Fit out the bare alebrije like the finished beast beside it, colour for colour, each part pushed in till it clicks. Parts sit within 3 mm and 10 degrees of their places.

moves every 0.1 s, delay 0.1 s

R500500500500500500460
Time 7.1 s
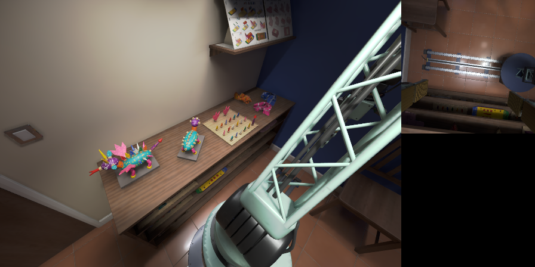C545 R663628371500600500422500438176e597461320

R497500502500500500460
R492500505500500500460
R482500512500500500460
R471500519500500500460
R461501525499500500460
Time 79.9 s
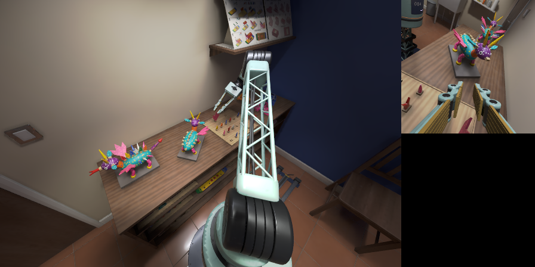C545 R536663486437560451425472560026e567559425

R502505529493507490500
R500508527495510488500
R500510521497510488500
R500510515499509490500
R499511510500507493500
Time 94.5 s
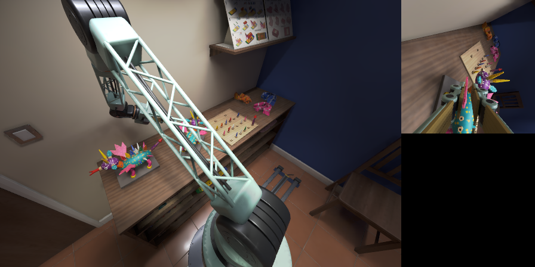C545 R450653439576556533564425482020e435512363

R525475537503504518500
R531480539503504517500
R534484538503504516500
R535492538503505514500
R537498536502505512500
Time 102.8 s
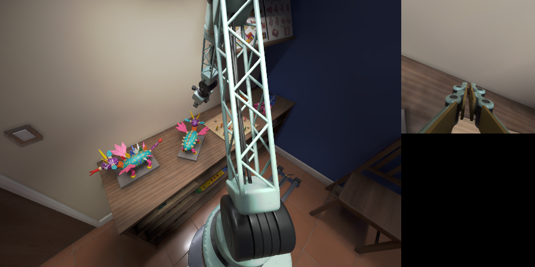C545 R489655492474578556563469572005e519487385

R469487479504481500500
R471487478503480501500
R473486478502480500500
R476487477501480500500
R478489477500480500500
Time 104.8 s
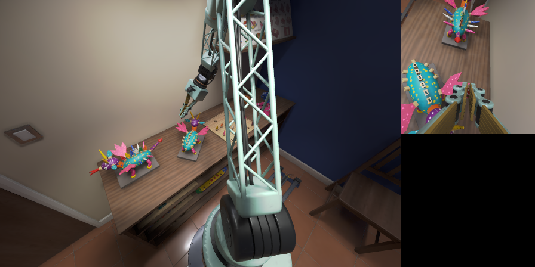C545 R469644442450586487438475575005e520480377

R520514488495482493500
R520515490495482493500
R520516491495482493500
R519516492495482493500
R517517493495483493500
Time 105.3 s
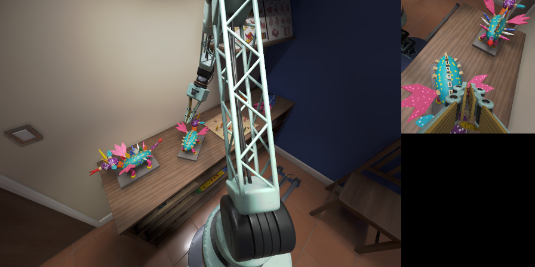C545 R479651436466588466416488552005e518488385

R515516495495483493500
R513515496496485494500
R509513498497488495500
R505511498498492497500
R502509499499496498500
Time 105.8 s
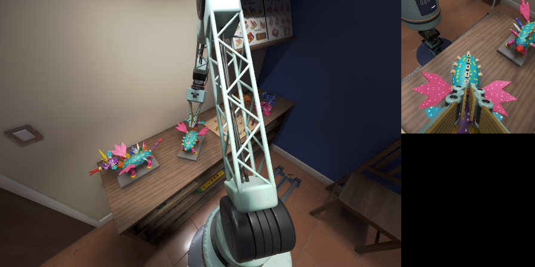C545 R485658433484587454404498529005e513497393

R501505499
hold
hold
R500501500
R500502500
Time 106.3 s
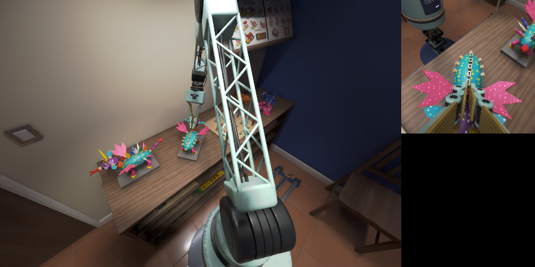C545 R486660433487587453404500527005e511499395

R500503499
R500503499
R500503499
R500502500
R500502500
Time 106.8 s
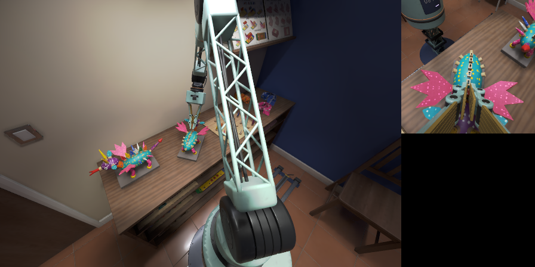C545 R486662432487587453404500527005e511500395

R500501500
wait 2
R499503499
R499505499
R499507499
R499508498
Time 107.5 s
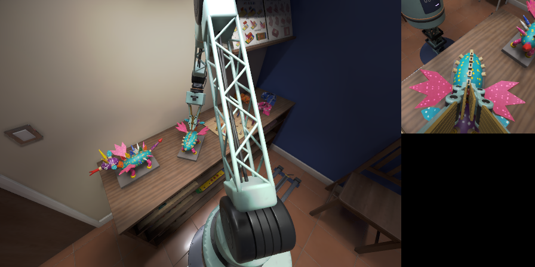C545 R486663432487587452404500527005e511500396

hold
R499506499
hold
hold
R499502500
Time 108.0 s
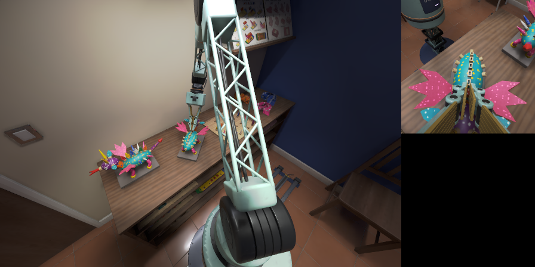C545 R486664432487587453404500527005e511501396

R500499501
R500498501
hold
hold
R500500500
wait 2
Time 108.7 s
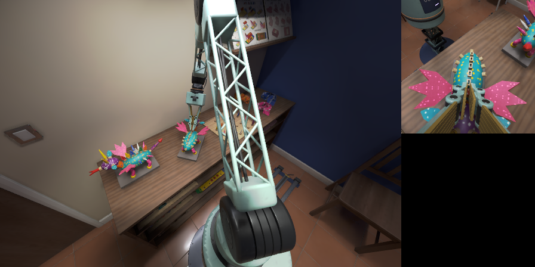C545 R486664432487587453404500527005e511501396

hold
R500500500500500500510
hold
hold
hold
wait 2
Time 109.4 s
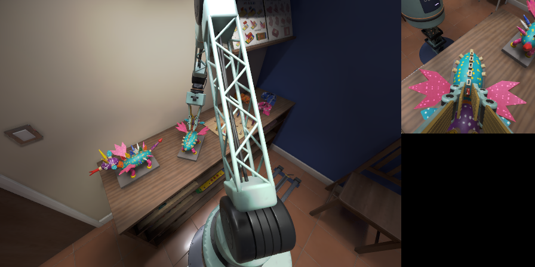C545 R486664432486587453404500527016e511500396

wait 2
R500493502
R501485504
R502475507
R504468508
R508460509500502499500
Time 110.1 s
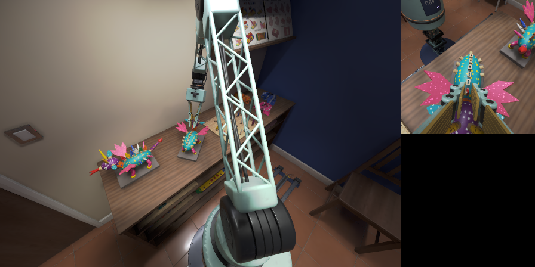C545 R486656434486587453404500527016e512498394

R513455509501503497510
R517453511502504497500
R519454514502505497500
R523462517503505497500
R525473520504506497500
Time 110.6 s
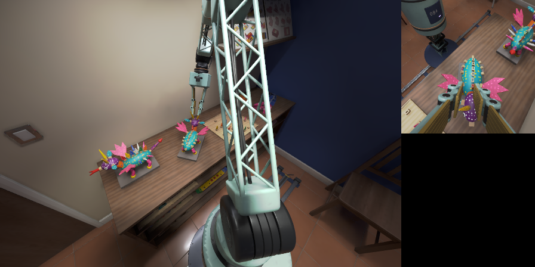C545 R494632440487590458406502534026e517486384

R529488525506507496500
R533502529508508495500
R534518530509508495500
R534529529510509495500
R531539525510509495500
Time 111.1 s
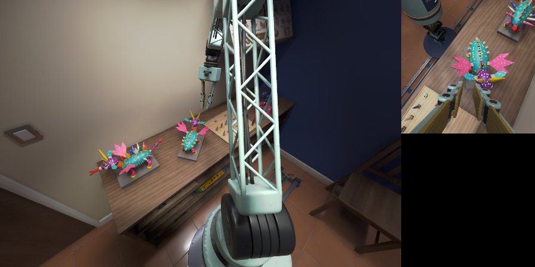C545 R511632454488595471412503547026e526483381

R528544520509509495500
R526547517509509494500
R526548516508509494500
R525548515508509495500
R525548516509509495500
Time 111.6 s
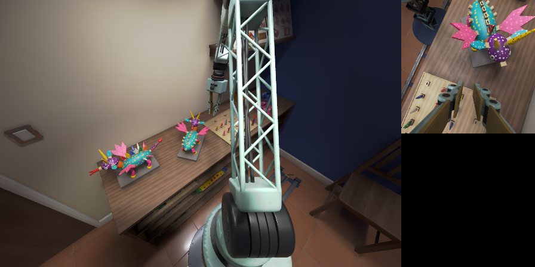C545 R525655464492599485421503562026e532490389

R524548515509510494500
R522547513508510494500
R518542511507508495500
R514535508506506496500
R508525505505504497500
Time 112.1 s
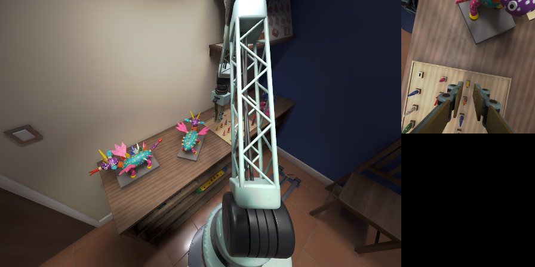C545 R537678471498600496433502574026e536501399

R503517502
R500508500502501499500
hold
hold
hold
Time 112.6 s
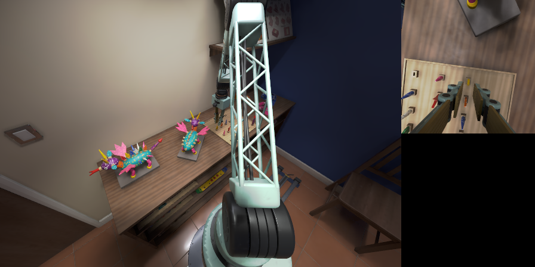C545 R538684472500600500435500576026e537505402

R500504500
R500509500
R500517500
R500523500
R500525500
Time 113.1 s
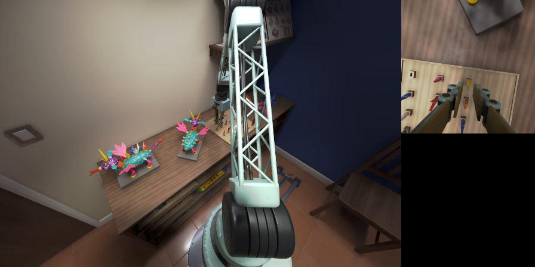C545 R538689472500600500435500576026e537507403

R500522500
R500515500
R500509500
hold
hold
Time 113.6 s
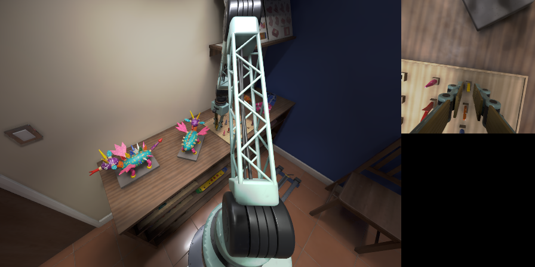C545 R538698472500600500435500576026e537514408

R500500500
R500500500500500500474
hold
hold
hold
hold
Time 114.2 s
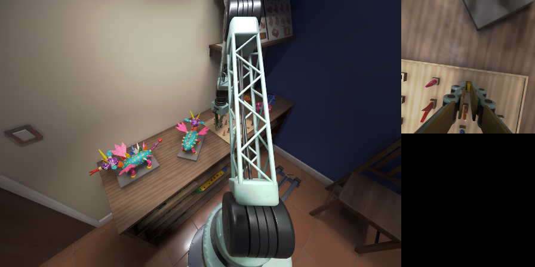C545 R538698472500600500435500576006e537514408

hold
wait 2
R500496500
R500491500
R499485499500498500500
R498483500500496500500
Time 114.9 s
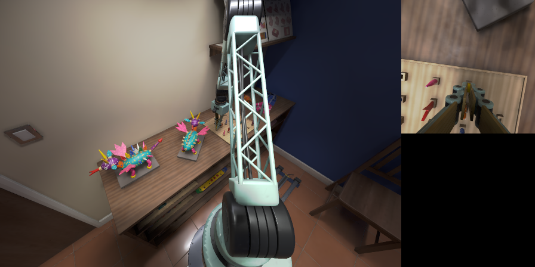C545 R538696472500600500435500576005e537513407

R497484500500491500500
R495486500500486501500
R492487500501484501500
R491485500501482501500
R490485499501481501500
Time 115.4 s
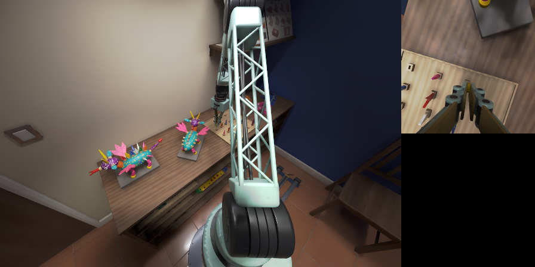C545 R536688472499600501422499563005e535507403

R489486499501482501500
R488485499501482501500
R487485499501482501500
R487485498501481501500
R487486499501481501500
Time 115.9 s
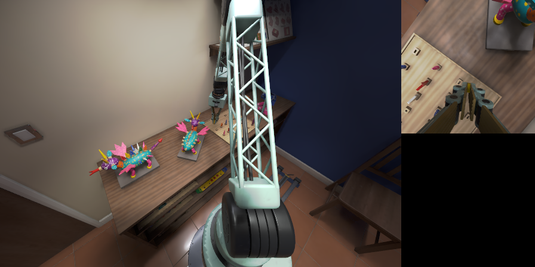C545 R530680471497600503405497532005e533501398

R487485499501482501500
R486485499501482501500
R486485498502482501500
R487484498502482501500
R487484498501481501500
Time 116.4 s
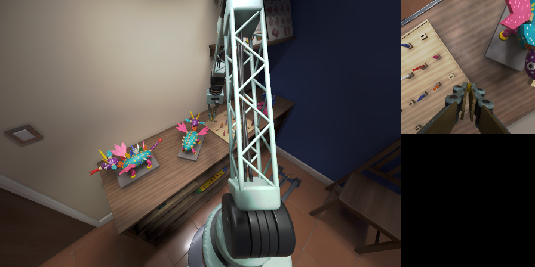C545 R523672471495600505400495498005e529495393

R486485498501481501500
R486485498501482501500
R486484498501482501500
R487484498501481501500
R487485498501481501500
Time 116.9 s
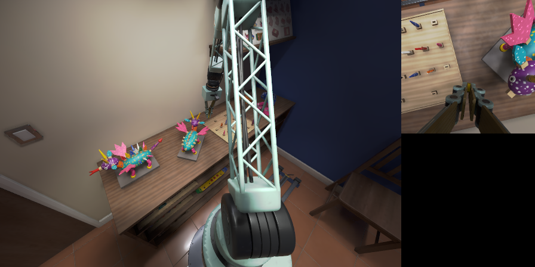C545 R515664470492600506407495464005e526490388

R487484497501482501500
R486483497501482501500
R486483497501482501500
R487483497501481501500
R488483496501481501500
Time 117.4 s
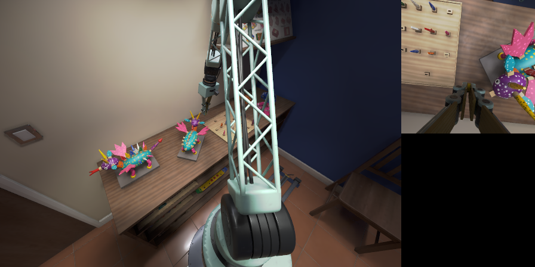C545 R508655468490599505425496434005e524485383

R488482496501482501500
R488482495501482501500
R488482495501482501500
R487482494501481501500
R488482493501481501500
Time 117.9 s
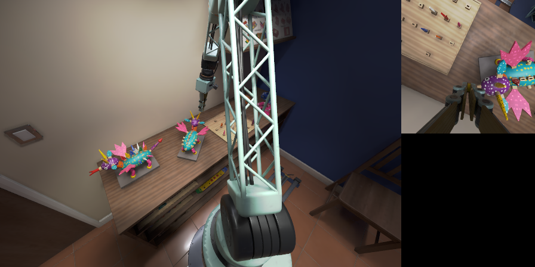C545 R502645466487599504452497413005e522480377

R489483492501482501500
R490483491501482501500
R489483490501481501500
R489484488500481501500
R490485487500482500500
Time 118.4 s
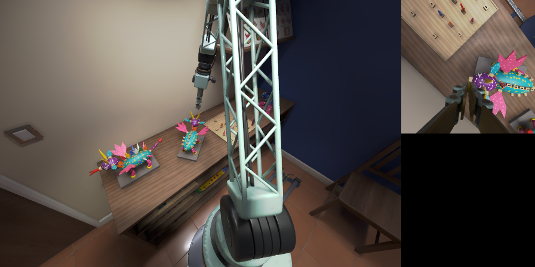C545 R496636461485599502485500401005e520475371

R491487486501482500500
R492490484501482500500
R493492482500481500500
R495496481500481500500
R496500481499482500500
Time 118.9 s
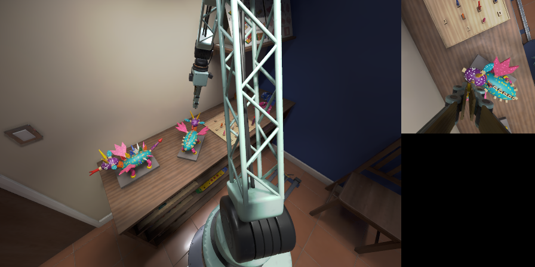C545 R491630453485599499519502402005e518470364

R497504480499482500500
R497507480499481500500
R497511481499481499500
R497515482500481499500
R496518483500482499500
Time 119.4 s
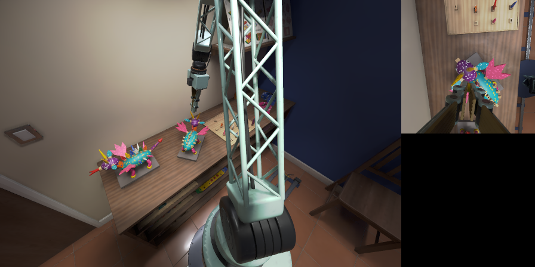C545 R489632443487599495552502414005e516469362

R496519483499482499500
R495520483499481499500
R495522482499481499500
R495524483500482499500
R495524484500482500500
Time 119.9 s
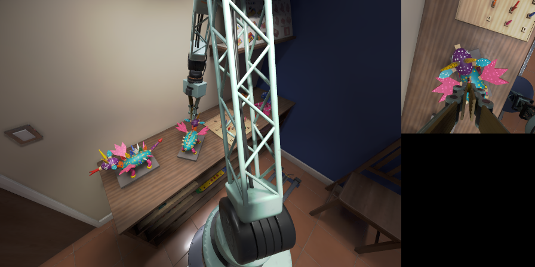C545 R487643433492599490578501437005e512471365

R495524485500482500500
R496523487500482500500
R496521490500485500500
R497517493500488500500
R498512495500492500500
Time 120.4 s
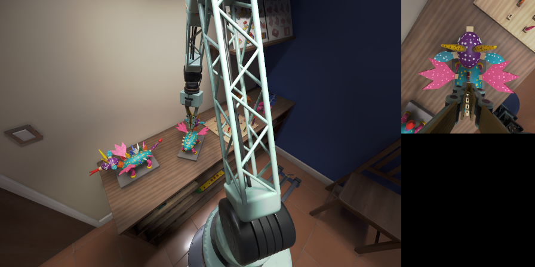C545 R484655426495599488594500466005e507476369

R499509497501496500500
R500505499
hold
hold
hold
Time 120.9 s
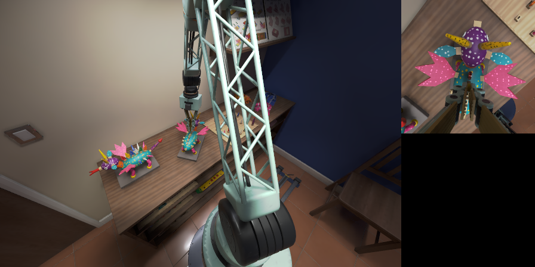C545 R484660425496599489596500473005e505477371

R500501500
R500502500
R500503499
R500503499
R500503500
R500503500
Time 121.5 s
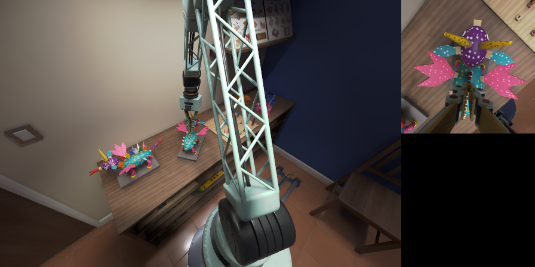C545 R484661424496599489596500473005e505478372

hold
hold
hold
R500502500
R500505500
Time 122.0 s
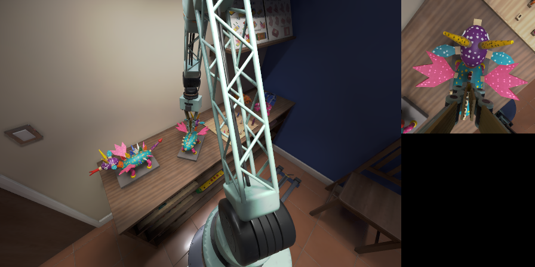C545 R484661424496599489596500473005e505478372

R500508499
R500508499
R500507499
R500506500499499500500
hold
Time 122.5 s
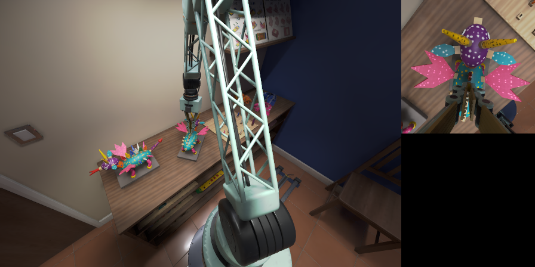C545 R484663424496599489596501473005e504479373

hold
R500502500
R500499500
R500498500
hold
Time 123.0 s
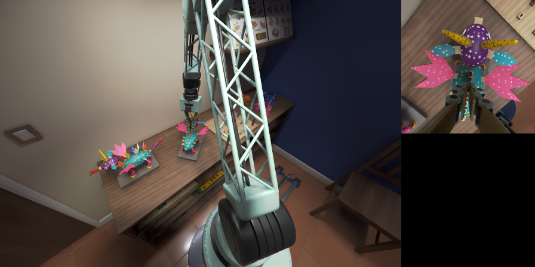C545 R484663424497599488596500474005e504479373

hold
R500500500
hold
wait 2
R500500500500500500510
hold
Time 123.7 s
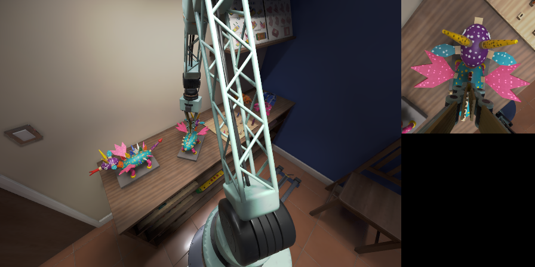C545 R484663424496599488596500473005e504479373

hold
hold
hold
hold
R500493501
R500485502
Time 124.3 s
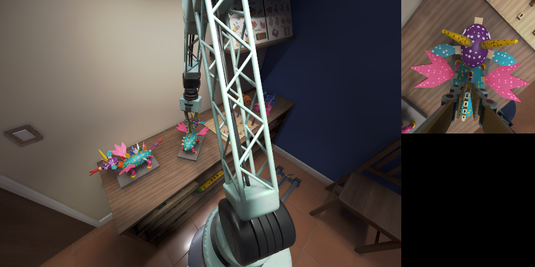C545 R484663424496599488596500474016e504479373

R501475503
R502469505500501500500
R505464510502502499500
R509461517504504499510
R513458523505505499500
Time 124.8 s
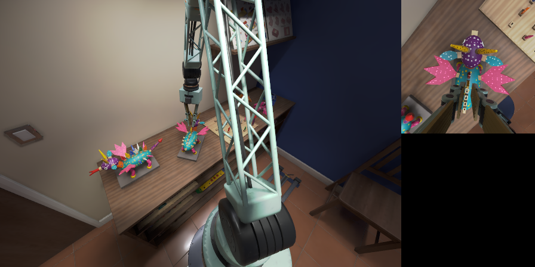C545 R485647428497600491596501472016e507472365

R516458527505506499500
R518463530506506499500
R521470533507506499500
R526482537508505498500
R530495540508505497500
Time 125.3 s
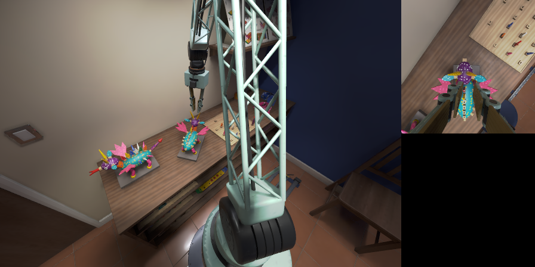C545 R495628443497600502592503462026e515465356

R533509541507506497500
R536517540507506497500
R537522536507506497500
R537526533507506497500
R538528531507506496500
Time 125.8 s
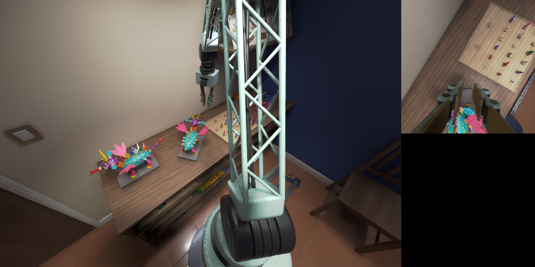C545 R513634463501599512588505453026e521470365

R540528529506506496500
R541528526506506496500
R542528525506506496500
R542528525506506496500
R543528525505506497500
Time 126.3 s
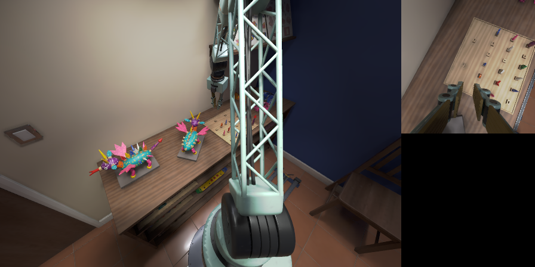C545 R534648478508598519582505444026e529480378

R543527525505506497500
R543527524506506497500
R543526524506506498500
R544526525505505498500
R544526526504505498500
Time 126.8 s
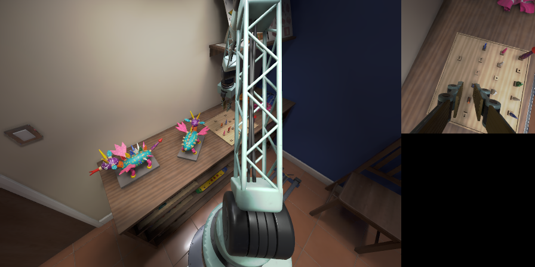C545 R557662491513596525576507435026e540492390

R543525527504505498500
R542524528504505498500
R542524529502504498500
R540524531500504498500
R538523533498505498500
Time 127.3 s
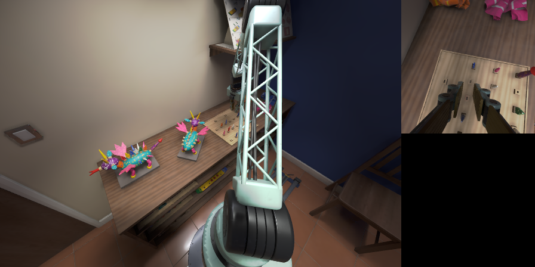C545 R579674506516595526571507430026e552507402

R531522529496505498500
R524520524495505498500
R515517515497503498500
R507514508
R502507502501500498500
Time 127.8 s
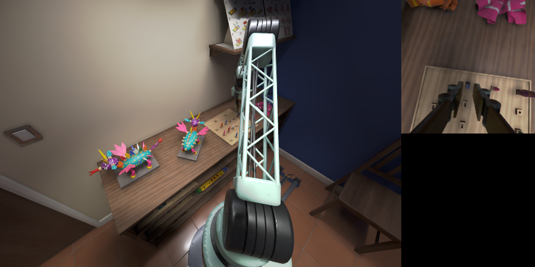C545 R592684518518597516565500424026e559527413

R500503500501500499500
hold
hold
R501507502
R503514503
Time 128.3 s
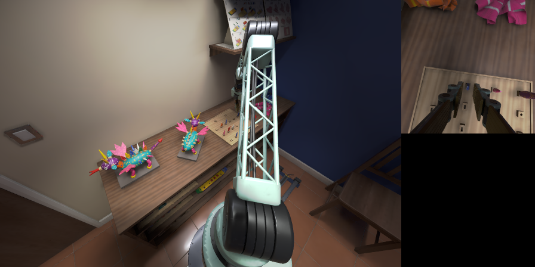C545 R592685518519597517565500424026e559529414

R505523504
R505526505
R504523504
R503515502
R502505500
